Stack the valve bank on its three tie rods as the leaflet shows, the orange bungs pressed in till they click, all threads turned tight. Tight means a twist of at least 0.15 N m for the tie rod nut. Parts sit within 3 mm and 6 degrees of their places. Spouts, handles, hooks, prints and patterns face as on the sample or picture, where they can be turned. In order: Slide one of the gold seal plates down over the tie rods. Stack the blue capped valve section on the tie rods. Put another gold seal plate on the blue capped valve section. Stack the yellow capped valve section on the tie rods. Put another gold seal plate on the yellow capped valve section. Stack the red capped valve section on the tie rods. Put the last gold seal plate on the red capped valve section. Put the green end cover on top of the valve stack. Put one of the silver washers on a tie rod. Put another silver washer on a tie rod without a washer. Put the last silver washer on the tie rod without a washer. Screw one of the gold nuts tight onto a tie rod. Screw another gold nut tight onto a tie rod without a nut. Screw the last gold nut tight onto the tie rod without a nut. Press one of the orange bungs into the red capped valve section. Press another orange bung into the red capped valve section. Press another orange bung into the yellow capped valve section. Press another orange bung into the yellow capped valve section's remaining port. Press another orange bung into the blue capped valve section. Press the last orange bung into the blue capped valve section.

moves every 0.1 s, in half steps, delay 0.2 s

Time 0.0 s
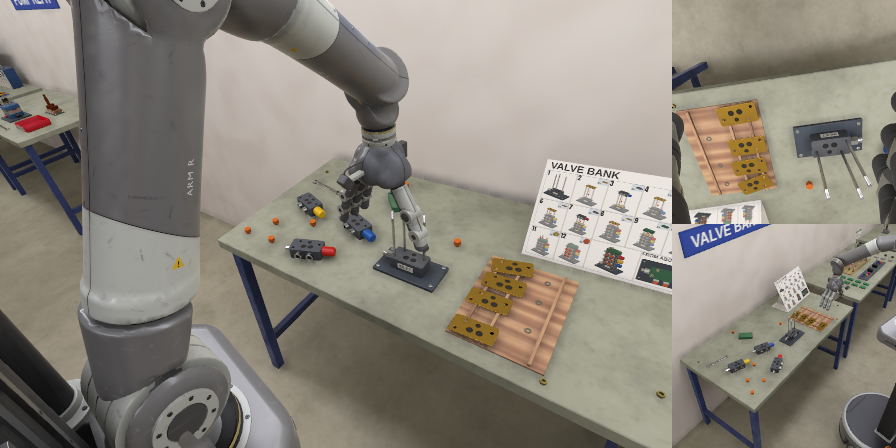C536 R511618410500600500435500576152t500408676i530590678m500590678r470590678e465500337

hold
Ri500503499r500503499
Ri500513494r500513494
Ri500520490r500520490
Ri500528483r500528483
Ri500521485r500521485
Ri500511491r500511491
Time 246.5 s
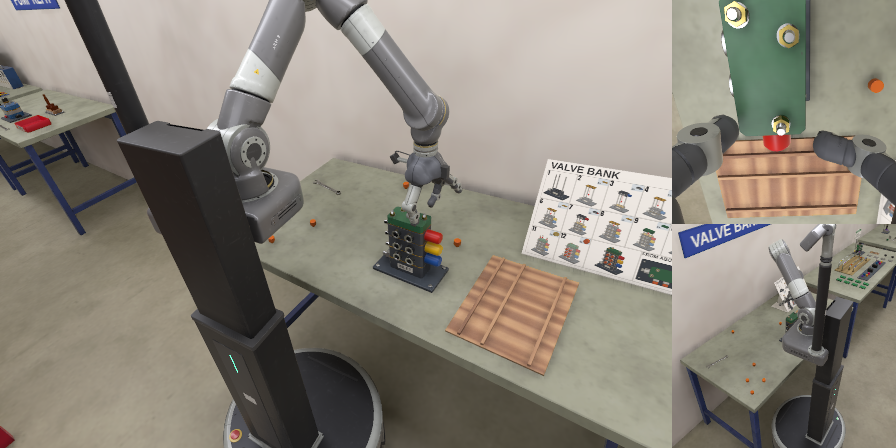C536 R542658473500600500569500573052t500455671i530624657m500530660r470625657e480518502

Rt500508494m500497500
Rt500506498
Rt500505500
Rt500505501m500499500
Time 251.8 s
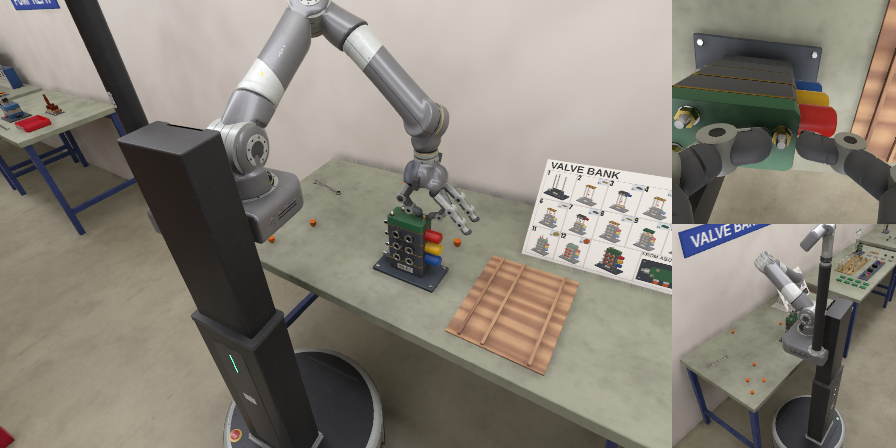C536 R542663473500600500587500451016t500479658i530624657m500519660r470624657e480535522

R500498502500410500500
R498498500500410500500e503468458
R498500500500410500500
R498500502500410500500
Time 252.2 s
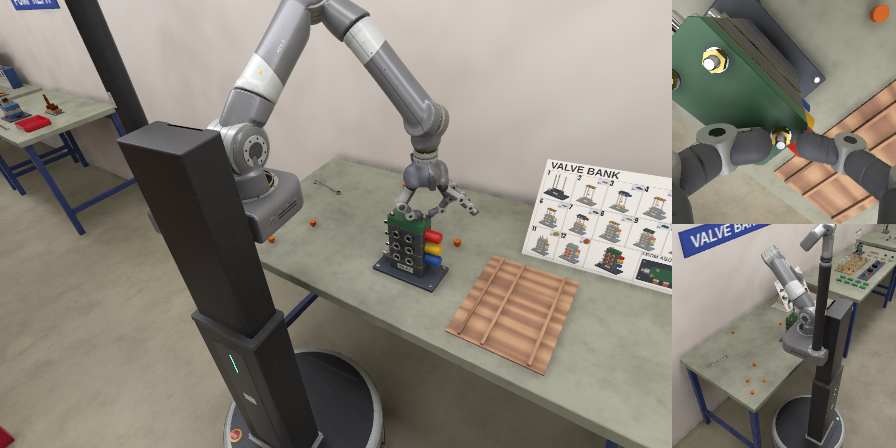C536 R542663473500600500598500519016t500479658i530624657m500519660r470624657e482526512

R500500500500410500500
R500500500498410500500e505480462
R498500500500416500500
R498500502500448500500
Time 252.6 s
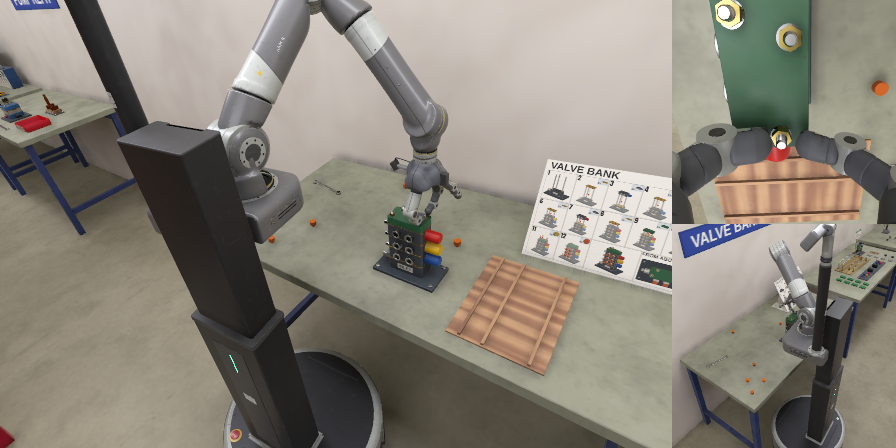C536 R542663473500600500562500578016t500479658i530624657m500519660r470624657e483520502

hold
hold
hold
Rt500505500m500495500
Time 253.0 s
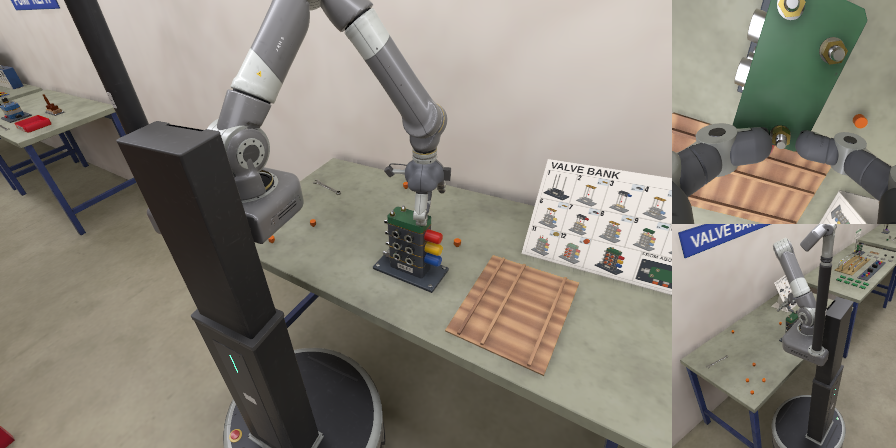C536 R542663473500600500534500594016t500479658i530624657m500519660r470624657e484517497

R500500498
Rm500495500
Rt500501500m500495500
Rt500498500m500495500
